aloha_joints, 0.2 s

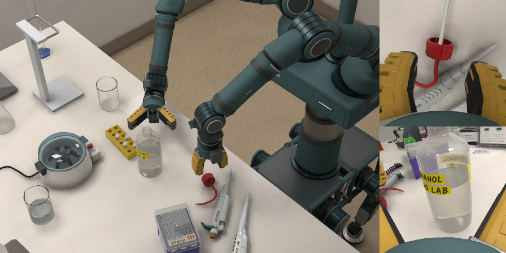R joints 31 58 14 95 97 57 12, 675 -174 1009, 68 73 0, 73 -68 0, 87. L joints -21 58 -13 78 -12 50 91, 635 39 981, 0 0 -100, -94 34 0, 49. Torso joints 183. Camera 1452 915 2375, -45 -53 -72, -75 66 -2
[-0.359, 1.016, -0.221, 1.363, -0.204, 0.864, 1.596, 0.57, 0.549, 1.014, 0.247, 1.656, 1.696, 0.996, 0.211, 1.00, 0.183]

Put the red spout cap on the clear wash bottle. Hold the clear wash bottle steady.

[-0.350, 1.044, -0.221, 1.348, -0.203, 0.850, 1.594, 0.51, 0.540, 1.038, 0.246, 1.625, 1.694, 0.991, 0.217, 1.00, 0.183]
